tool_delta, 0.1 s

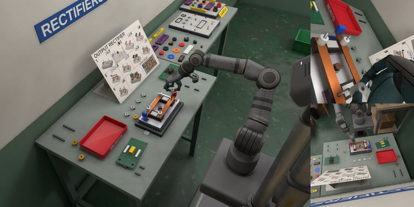R 85 904 988, 0 100 0, -100 0 -1, 6, tips 15 25 90, 15 50 92, 5 37 54. Base. Camera 1032, 0 71 71, 100 0 0

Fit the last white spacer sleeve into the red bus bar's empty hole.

R506505506500500500497t500501499i501496498m500500501 B500500500
